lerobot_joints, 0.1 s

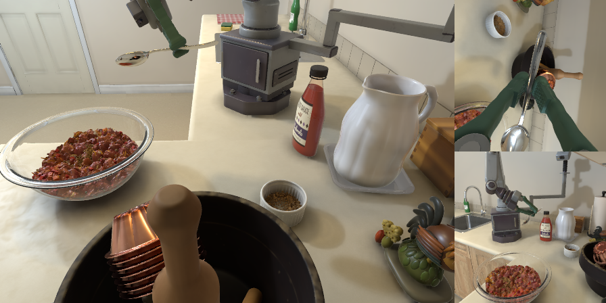R joints 11 30 119 74 63 -28, 402 112 287, 18 83 -52, 53 36 76, 7. Camera 732 530 432, -60 -54 -59, -67 74 1
{"j1.pos": 10.8, "j2.pos": 30.4, "j3.pos": 118.8, "j4.pos": 73.8, "j5.pos": 62.7, "j6.pos": -28.4, "grip.pos": 7}

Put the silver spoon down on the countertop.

{"j1.pos": 6.0, "j2.pos": 28.5, "j3.pos": 119.4, "j4.pos": 67.2, "j5.pos": 55.9, "j6.pos": -21.4, "grip.pos": 0}
